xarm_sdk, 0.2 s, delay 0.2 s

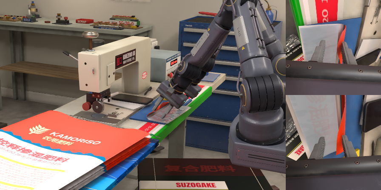R 462 -156 35, 53 -5 -85, 84 -8 53, 38. L 475 -5 35, 53 -5 -84, 84 -8 54, 35. Base. Camera -116 1579 586, 37 -89 -28, -92 -39 2
right.set_servo_cartesian([461.8, -156.0, 35.4, 147.7, -0.1, 84.4])
right.set_gripper_position(291)
left.set_servo_cartesian([475.0, -4.7, 34.8, 147.6, 0.1, 84.6])
left.set_gripper_position(272)
base.move(0.0, 0.0, 0.0)

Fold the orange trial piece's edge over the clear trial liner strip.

right.set_servo_cartesian([462.2, -155.6, 30.0, 153.8, 0.0, 84.5])
right.set_gripper_position(269)
left.set_servo_cartesian([476.5, -4.3, 30.3, 153.6, 0.1, 84.6])
left.set_gripper_position(277)
